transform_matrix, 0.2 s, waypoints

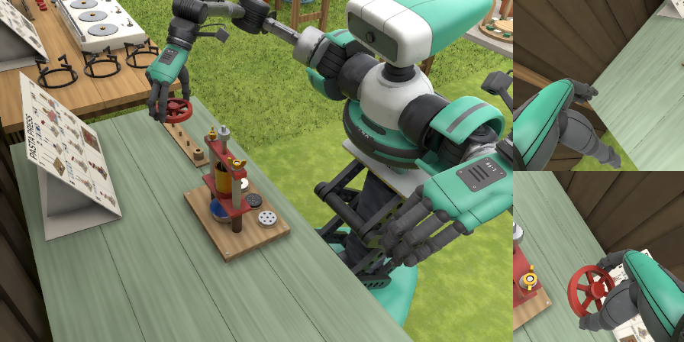R 573 -230 1063, 1 -1 -100, 88 47 0, 84, tips 15 0 125, 24 98 126, 6 99 125, -10 43 56, -22 42 51. L 459 398 1185, 0 0 -100, -95 30 0, 96, tips 15 12 123, 21 -106 124, 4 -106 125, -13 -107 122, -28 -104 102. Base. Camera 836 561 1592, -40 -63 -67, -86 51 3
right matrix: -0.471 0.882 0.008 0.573 0.882 0.471 -0.006 -0.230 -0.009 0.004 -1.000 1.063; gripper: 0.084; thumb: 0.015 0.000 0.125; index: 0.024 0.098 0.126; middle: 0.006 0.099 0.125; ring: -0.010 0.043 0.056; little: -0.022 0.042 0.051
left matrix: -0.302 -0.953 0.000 0.459 -0.953 0.302 -0.002 0.398 0.002 0.000 -1.000 1.185; gripper: 0.096; thumb: 0.015 0.012 0.123; index: 0.021 -0.106 0.124; middle: 0.004 -0.106 0.125; ring: -0.013 -0.107 0.122; little: -0.028 -0.104 0.102
base: 0.000 0.000 0.000

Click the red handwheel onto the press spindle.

right matrix: -0.614 0.789 0.003 0.556 0.789 0.614 -0.003 -0.195 -0.004 0.000 -1.000 1.096; gripper: 0.069; thumb: 0.016 0.034 0.122; index: 0.023 0.080 0.127; middle: 0.006 0.081 0.124; little: -0.021 0.042 0.051
